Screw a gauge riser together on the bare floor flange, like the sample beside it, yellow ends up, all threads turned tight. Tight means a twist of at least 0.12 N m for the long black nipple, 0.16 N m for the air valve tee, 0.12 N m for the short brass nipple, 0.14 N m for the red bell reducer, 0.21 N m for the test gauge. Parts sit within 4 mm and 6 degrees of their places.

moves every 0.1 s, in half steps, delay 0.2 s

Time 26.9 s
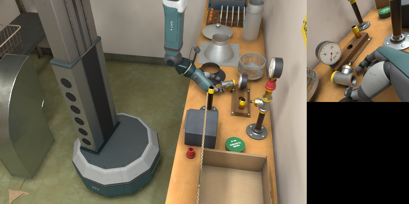C545 R561711488581548534521529407027t515518625i515576625m506544574e505592500

Rt500505500i500494500
Rt500504500i500494500
Rt500501499i500498499
Rt500505499i500494499m500500499
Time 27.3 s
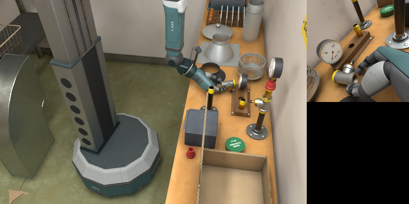C545 R562711488581548534522529407017t515525625i515570626m506544574e505593500

Rt501509498i501491498m500500497
Rt501511497i501489497
Rm500500497
Rt501511497i501489497m500500497
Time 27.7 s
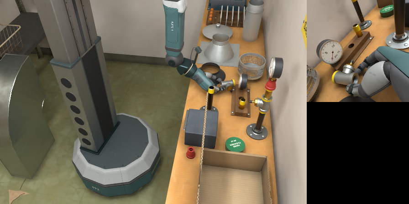C545 R562711488581548534522529407016t515525624i515568626m506544573e505593500

Rt501511498m500500497
Rm500500497
hold
Rm500500497
